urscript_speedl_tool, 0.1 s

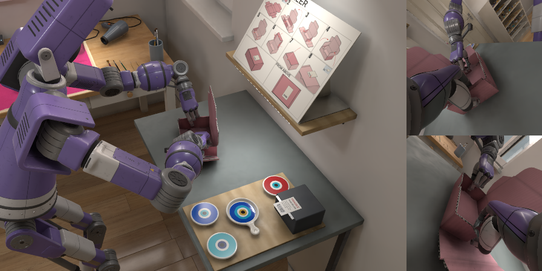R -1 1076 1108, 28 95 13, 17 -18 97, 0, tips 16 41 106, 18 57 109, 6 46 61, -10 43 56. L -50 1061 1272, 22 97 -13, -20 18 96, 0, tips 15 -37 123, 16 -55 124, 6 -46 60, -10 -44 55. Base. Camera 1891, 0 66 75, 100 0 0

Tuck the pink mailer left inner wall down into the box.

speedl(in_tool([-0.025, 0.014, -0.118, 0.07, 0.03, 0.22]), a=5) # right
rq_move(250) # right
set_thumb([0.007, -0.052, 0.001]) # right
set_index([-0.005, 0.032, -0.005]) # right
set_middle([0.000, -0.011, 0.028]) # right
set_ring([0.000, -0.013, 0.018]) # right
speedl(in_tool([0.000, 0.000, 0.000, 0.00, 0.00, 0.00]), a=5) # left
rq_move(255) # left
set_thumb([0.000, 0.000, 0.000]) # left
set_index([0.000, 0.000, 0.000]) # left
set_middle([0.000, 0.000, 0.000]) # left
set_ring([0.000, 0.000, 0.000]) # left
set_base([0.000, 0.000, 0.00])
